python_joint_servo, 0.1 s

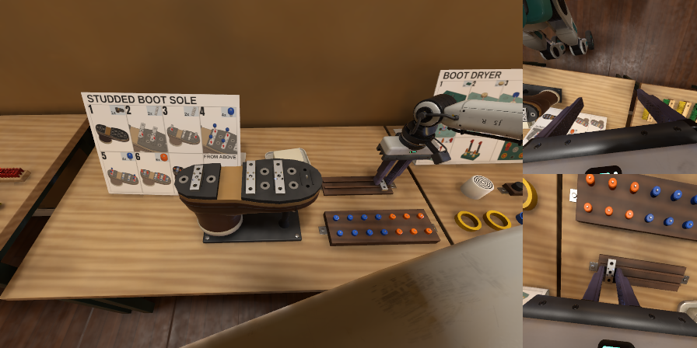R joints 75 76 -101 84 -91 65 -155, 411 -516 752, 0 0 -100, 28 96 0, 28. L joints -10 119 26 109 122 -93 29, 365 381 1088, 0 0 -100, 0 100 0, 128. Torso joints 343. Base. Head -18 52. Camera 141 -23 1305, 59 -19 -79, -31 -95 0
right.servo_j([1.316, 1.324, -1.763, 1.463, -1.586, 1.128, -2.709])
right.gripper.move(0.028)
left.servo_j([-0.170, 2.077, 0.446, 1.895, 2.121, -1.626, 0.499])
left.gripper.move(0.128)
torso.move(0.343)
base.move(0.000, 0.000, 0.000)
head.move(-0.315, 0.907)

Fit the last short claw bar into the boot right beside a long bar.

right.servo_j([1.316, 1.324, -1.763, 1.463, -1.586, 1.128, -2.701])
right.gripper.move(0.000)
head.move(-0.314, 0.907)
